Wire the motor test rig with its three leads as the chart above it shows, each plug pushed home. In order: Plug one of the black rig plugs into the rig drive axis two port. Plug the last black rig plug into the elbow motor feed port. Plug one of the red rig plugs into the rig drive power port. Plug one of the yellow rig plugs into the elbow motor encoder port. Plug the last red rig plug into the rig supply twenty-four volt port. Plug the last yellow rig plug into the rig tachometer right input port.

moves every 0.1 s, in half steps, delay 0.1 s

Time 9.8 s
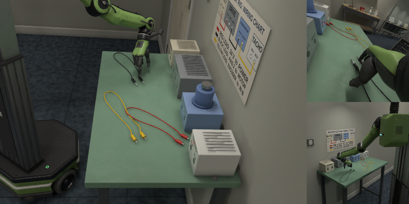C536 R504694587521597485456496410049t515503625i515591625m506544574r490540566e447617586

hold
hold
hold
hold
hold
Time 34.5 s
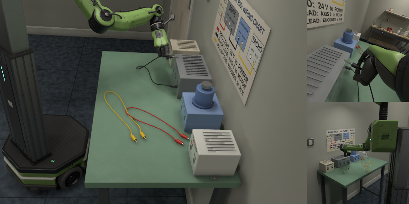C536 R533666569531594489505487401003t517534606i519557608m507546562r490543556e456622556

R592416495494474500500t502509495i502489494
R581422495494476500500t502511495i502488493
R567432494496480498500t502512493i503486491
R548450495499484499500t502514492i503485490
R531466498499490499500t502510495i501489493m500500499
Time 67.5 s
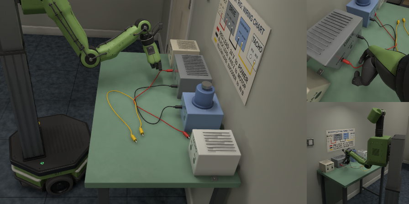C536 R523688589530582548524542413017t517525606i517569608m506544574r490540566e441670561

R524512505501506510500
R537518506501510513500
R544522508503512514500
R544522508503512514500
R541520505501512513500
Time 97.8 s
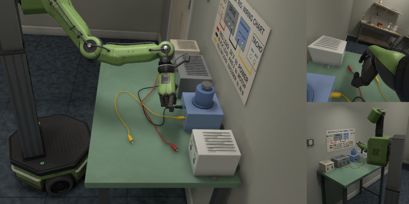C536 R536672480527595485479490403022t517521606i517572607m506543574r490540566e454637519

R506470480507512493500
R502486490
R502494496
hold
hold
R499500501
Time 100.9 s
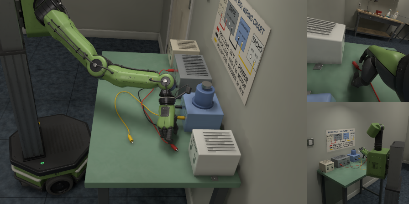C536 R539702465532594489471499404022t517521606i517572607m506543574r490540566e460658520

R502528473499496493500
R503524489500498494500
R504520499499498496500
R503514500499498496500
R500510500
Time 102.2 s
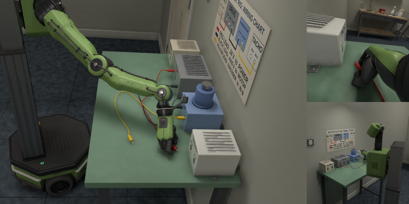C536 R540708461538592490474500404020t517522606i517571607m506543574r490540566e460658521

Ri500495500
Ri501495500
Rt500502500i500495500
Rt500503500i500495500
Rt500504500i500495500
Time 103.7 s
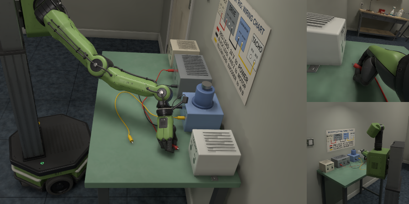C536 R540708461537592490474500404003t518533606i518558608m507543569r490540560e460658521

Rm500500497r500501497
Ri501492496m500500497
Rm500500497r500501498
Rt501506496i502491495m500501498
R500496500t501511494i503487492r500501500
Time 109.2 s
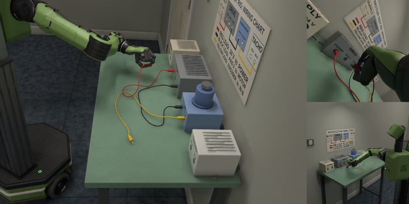C536 R511686576551573456577438486003t519533606i519557608m507545562r490543556e456642531

R503502511517506500500
R507506519527510502500
R508508526535514502500
R509510536542518501500t501507497i501491495
R512510541548522501500t501509496i501489494
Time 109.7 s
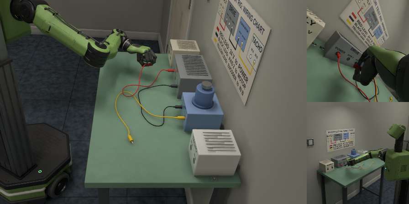C536 R512688581548582468575443467003t519533606i519557608m507545562r490543556e454650532

R513512546551524501500t501510495i502488493
R513514548551526501500t502512494i503487492
R513514551549528502500t502514493i503486491
R514516555548528504500t502515492i503484490
R514516558547530505500
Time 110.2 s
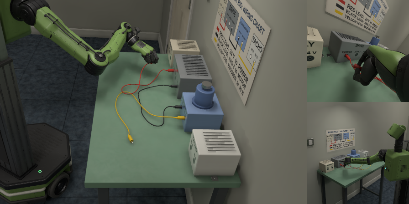C536 R516691594542591497563468430002t518534606i519556608m507545562r490543556e451667544

R516516560545532507500i503484489
R517516561544534508500
R520516561541536508500
R523516558539540509500
R523516556535542511500
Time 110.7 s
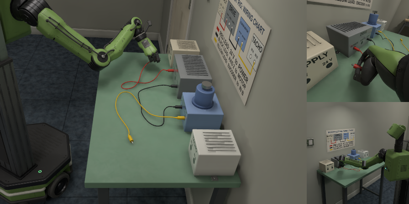C536 R521696611539590520539503408002t518534606i519556608m507545562r490543556e451676565

R520514547527536513500
R516510534520530512500
R514506523514522509500
R510506516508514506500
R504504510504508504500t502510495i502488492
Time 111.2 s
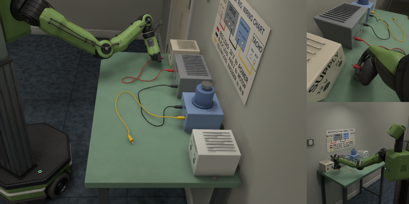C536 R525699621537589527511525404002t518534606i519556608m507545562r490543556e452672584

R501502507503506503500t502505498i501492495
hold
hold
hold
hold
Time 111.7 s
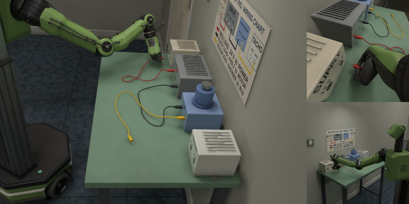C536 R526699622536589528507527404003t519533607i518557608m507545562r490543556e452670587

hold
R507498502500496500500
R517496503500492500500
R524496505500488500500
R523498506500488500500
R520498506500488500500
R518498505501490499500
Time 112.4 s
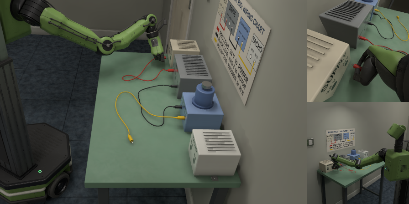C536 R530699623534589530514527405003t519533607i518557608m507545562r490543556e453668588

R516498502
R511500500
R510500502503500500500
R510498502
R507498502
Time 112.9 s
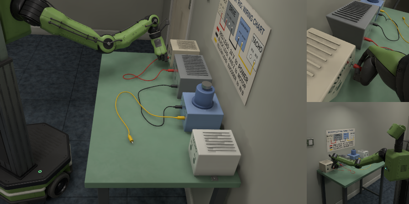C536 R533699623533589533519528406003t519533607i518557608m507545562r490543556e454666589

R506498500
Rt501508496i502490494
R503500500t501509495i502489493
Rt502511495i503487492
Rt502512494i503486491
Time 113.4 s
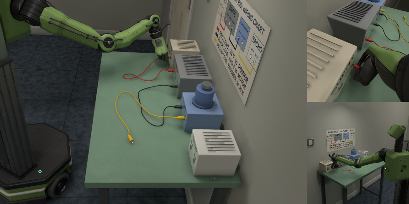C536 R534698624533588534519529406002t518534606i518557608m507545562r490543556e455665589

Rt502514493i503485490
Rt503515492i504484489
hold
hold
hold
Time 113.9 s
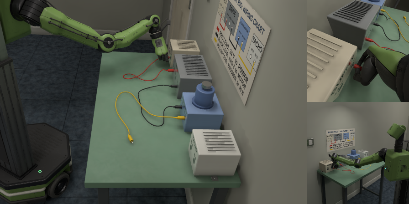C536 R534699624533588534519529406002t518534606i518557608m507545562r490543556e455665589

R504498502
R507498502503500500500
R508498503
R508498503
R511498503
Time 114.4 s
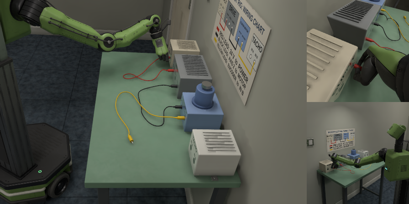C536 R535698624533588534518529406002t518534605i518557608m507545562r490543556e455665590

R511498503t503513494
R513498505503500500500
R511498503
R511496503
R511496503501498499500
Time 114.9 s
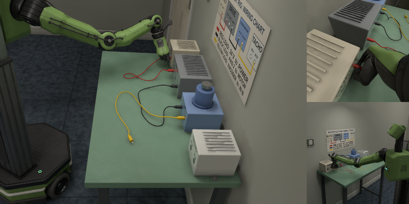C536 R536699624532588535518531406002t518535605i518557608m507545562r490543556e455663591

R514496503503498497500
R517494503t502514492i503484490
hold
hold
hold
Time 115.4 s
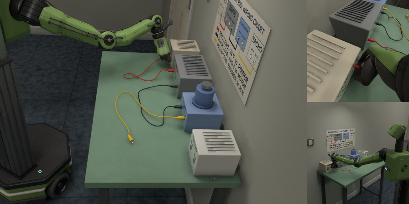C536 R537698624532588536518531407002t516535605i519558609m507545562r490543556e456663591

R507498502t503510495i502487492
R503500500499498499500t501504499i500495498
R501500499t500499500i500501500
R501500499t500498500i500502500
R499494499499500501500t500496501i500503500
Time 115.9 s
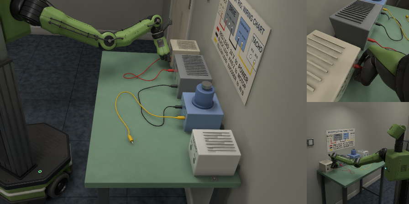C536 R537698624533587535519531407003t515534605i518560609m507545562r490543556e455663591

R494486500t500495501i500503499
R484474498497500500500t500491501i499510499m500499505r500498504
R476466498497500497500t501494500i499508499m500498507r500497506
R465468498495500491500m500498507r500498507
R458472496496498487500t501500500m500500506r500499506
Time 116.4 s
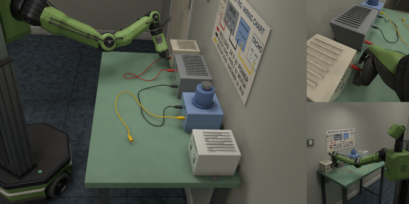C536 R534693624534588534519529406017t516525606i518569608m507544568r490541560e455664589

R456480495495496489500t501500500m500500505
R463484496496496490500r500500502
R470492498497496494500i500499500r500500501
R479494498499498496500r500500501
R486496500
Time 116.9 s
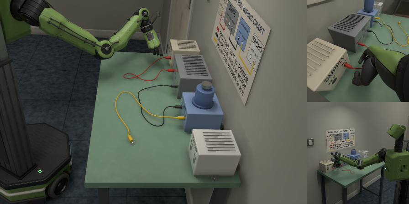C536 R524688623541586532524523406016t517525606i517569608m507543574r490540565e453671582

hold
R496498501500500500500
hold
hold
hold
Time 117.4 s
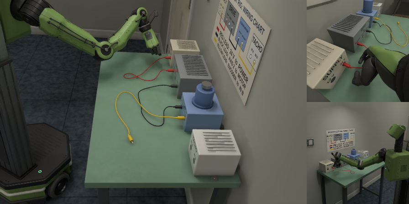C536 R523688623542585531524523406016t517525606i517569608m507543574r490540566e452672581

hold
R500500500 B497500499
B487500494
B473500487
B459501480
B448501475
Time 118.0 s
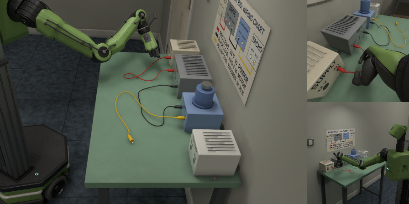C536 R521688613542585530522523405016t517525606i517569608m507543574r490540566e450672575

R499496496 B440502472
B437502471
B436502470
B439502473
B446501476
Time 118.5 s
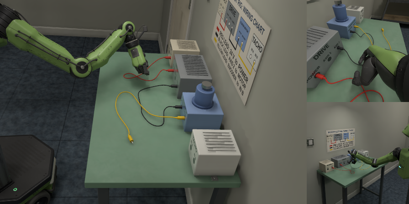C536 R507688567545585526512523403016t517525606i517569608m507543574r490540566e434672538

B456501481
R500502506 B469501486
B483500492
hold
hold
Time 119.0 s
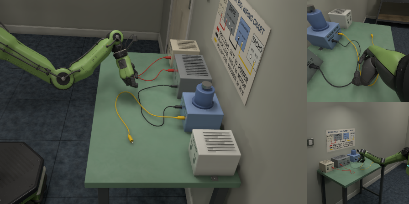C536 R498688543547585524507523403016t517525606i517569608m507543574r490540566e421672514

hold
R500500497
hold
hold
hold
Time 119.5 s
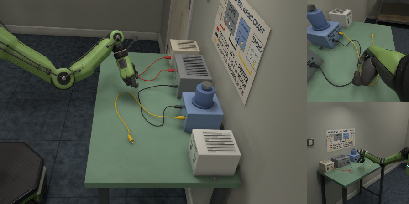C536 R498688543547585524507523403016t517525606i517569608m507543574r490540566e421672515

R509504486499504499500
R516510468497508500500
R524514444494518503500
R528518426494528506500
R529518403494536508500
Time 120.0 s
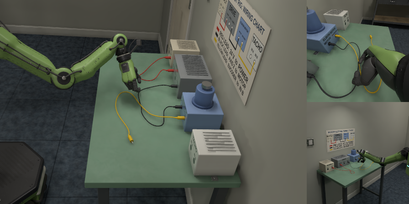C536 R502690535547586517498521402016t517525606i517569608m507543574r490540566e422671513

R525516387494542511500
R518512377494546514500
R508510376497546514500
R497506375497546514500
R487504379497544511500
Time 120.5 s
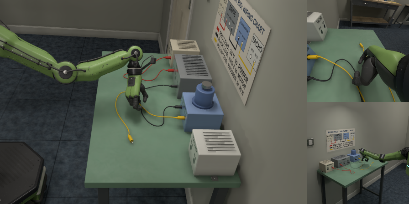C536 R506694505540592497460515410016t517525606i517569608m507543574r490540566e427661509

R481500396498540510500
R478496419500532508500
R479494446498522507500
R481494463496516504500
R488496479497510503500
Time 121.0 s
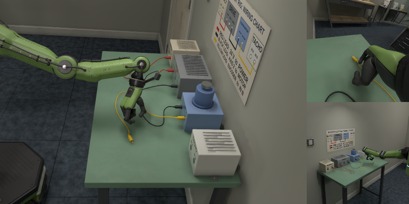C536 R501694483530595486435509425016t517525606i517569608m507543574r490540566e430652504

R493496487499506501500
R494498494
hold
hold
R500498500500500500500
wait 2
R499500501
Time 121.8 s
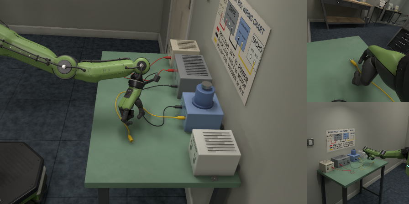C536 R499694480528595484432508427016t517525606i517569608m507543574r490540566e430651503

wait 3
R496512490496500501500
R492524477494502503500
R489536466493502504500
R488540462493502504500
R488540464493500504500
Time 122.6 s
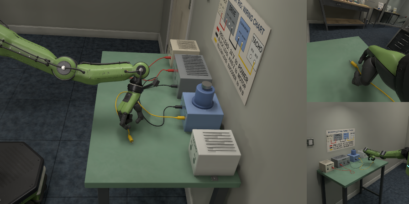C536 R498698476526595481431504428016t517525606i517569608m507543574r490540566e430652502

R491534470494500503500
R496528482
R499524493499498499500
R501520499
R501516499499498499500
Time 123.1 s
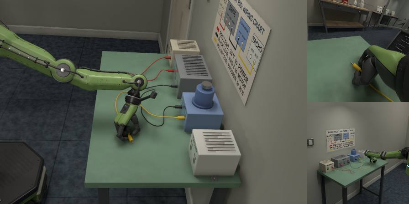C536 R496707470524594477431500428016t517525606i517569608m507543574r490540566e429655501

R501508499499498499500
R500504500
Ri499501500
hold
Rt500500501
hold
Rt500503501i500496500
Rt501505500
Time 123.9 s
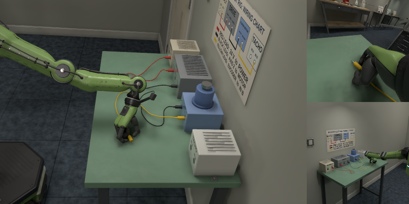C536 R496708470526594476432500427016t517525606i517569607m507543574r490540566e428655501

Ri501495500
Rt500503500i500495500
R499502499
Rt500502501i501496501
R500502500i501495500
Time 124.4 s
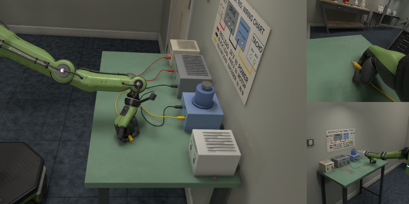C536 R496708469526594476432500427008t518530606i518562608m507543574r490540566e428655501

Rt500503500i501495500
Rt500501500i500499500
Rt500502499i500498499m500500499r500500499
Rt500505497i500495497m500500497r500500497
Rt500507497i501493496
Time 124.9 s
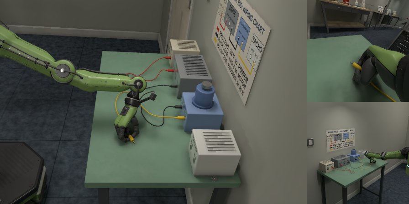C536 R496709469526594476432500427004t518532606i518559608m507543573r490540565e428655501

Rm500500497r500500497
Rt500506498i501492497m500500497r500500497
Rt501506498m500500497
Rm500500497r500500497
Rm500500497
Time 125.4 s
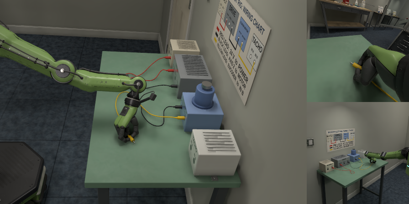C536 R496709469525594476432500427002t518534606i518558608m507543568r490540561e428655501

R501500501t501508496i502491495m500500497r500501497
R501494501t502513493i503486492m500500497
R501486501i503487493m500501498r500501498
R500468500500502500500t501507497i502491496m500501498r500501498
R500452500t500505498i501493497
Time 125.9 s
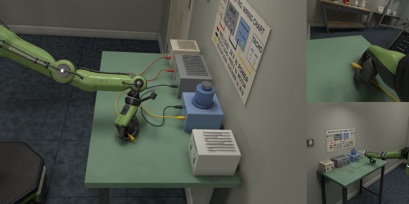C536 R497707470525594476432500427002t518534605i518557608m507544564r490542557e428655501

R510444510500490503500m500501499r500501499
R519450520501474504500
R530466532501460504500t501505497
R537480539500452503500
R536488540497452503500
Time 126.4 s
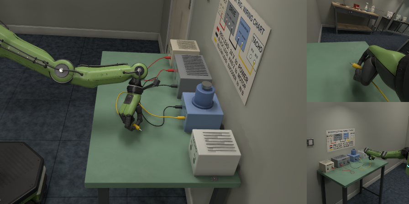C536 R501696474527595482448499415003t517534606i518558608m507545563r490543555e428654498

R532490536497458503500
R523492527499468501500
R515494519499478501500
R508498511
hold
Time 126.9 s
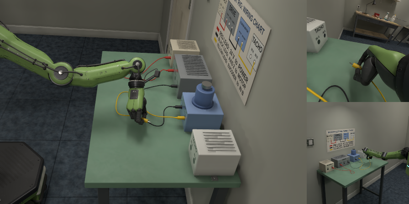C536 R508694482529595489475496403003t517534606i518558608m507545563r490543555e427656498

hold
R500498500
R500498500500500500500
hold
B501500497
B505500487
B510500472
R500500497 B515499457
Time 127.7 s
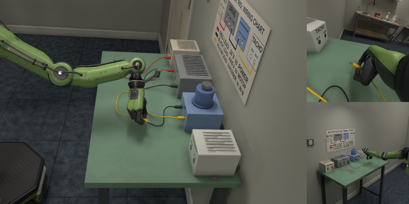C536 R508693480530595489474497403003t517534606i518558608m507545563r490543555e427656497

Ri502492495 B520499445
R502500496 B524499436
R501500499 B526498430
R500500500 B527498425
B528498424
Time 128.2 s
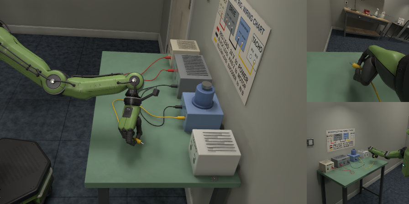C536 R501694447527595483455496411002t517534606i519558608m507545563r490543555e425656480

R499500499 B527498427
B525498432
B521499441
R499498501 B517499453
B512499465
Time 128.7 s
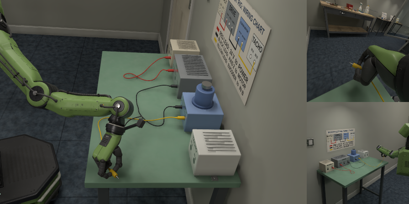C536 R484694410521595477434496425002t517534606i519558608m507545563r490543555e419656461

R500498503t502505498 B507500479
R500500503 B505500491
R500500506 B513500494
B528499490
B543499486
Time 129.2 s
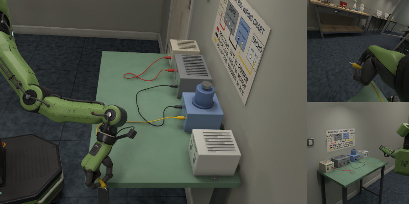C536 R478693401520595476429497430003t518534606i519558608m507545563r490543555e417656457

B554499484
B560499483
R500498500 B561499481
B556499482
B547499485
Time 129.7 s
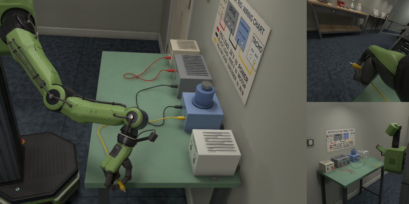C536 R494694401518595474425496434003t518534606i519558608m507545563r490543555e437656460

B533500489
B517500495
hold
hold
hold
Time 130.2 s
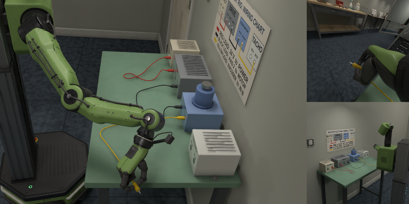C536 R504694401517595474423496437003t518534606i519558608m507545563r490543555e448656461

hold
hold
hold
hold
hold
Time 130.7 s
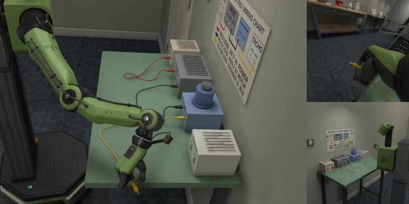C536 R503694400517595474423497437003t518534606i519558608m507545563r490543555e448656461

hold
R511500509500492500500
R524500519500484500500
R539502532500472500500
R550504541499464501500
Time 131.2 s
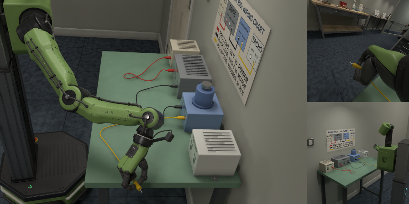C536 R506694403519595475427496432003t518534606i519558608m507545563r490543555e448657461

R561504552499454501500
R568502559497450500500
R571504565497448500500
R571504565496446498500
R569506567496446498500
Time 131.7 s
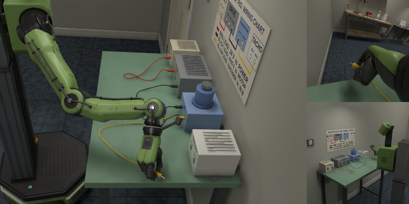C536 R523695417527595483462494408003t518534606i519558608m507545563r490543555e447663465

R565508568493448498500
R555512561494454497500t502507497i501491495
R543512548494464497500t502506497i501492495
R530514535497474497500i501493496
R522512523497482497500
